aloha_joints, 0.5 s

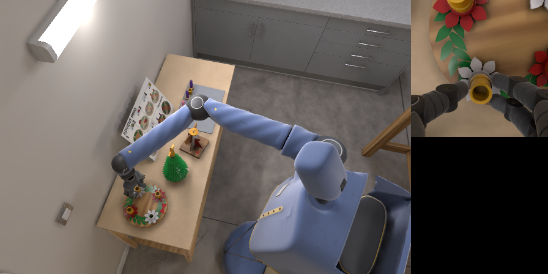R joints 88 -1 -106 69 -74 4 69, 819 182 73, 1 0 -100, -4 100 0, 29, tips 0 -26 176, 15 25 178, -15 24 178. Torso joints 819. Base. Camera 244 424 1576, 25 -42 -87, -85 -52 1
[1.544, -0.020, -1.857, 1.211, -1.293, 0.063, 1.205, 0.19, 0.000, -0.026, 0.176, 0.015, 0.025, 0.178, -0.015, 0.024, 0.178, 0.819, 0.000, 0.000, 0.000]

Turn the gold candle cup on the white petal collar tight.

[1.637, -0.054, -2.023, 1.240, -1.155, 0.196, 0.249, 0.19, 0.000, -0.026, 0.176, 0.015, 0.025, 0.178, -0.015, 0.024, 0.178, 0.819, 0.000, 0.000, 0.000]
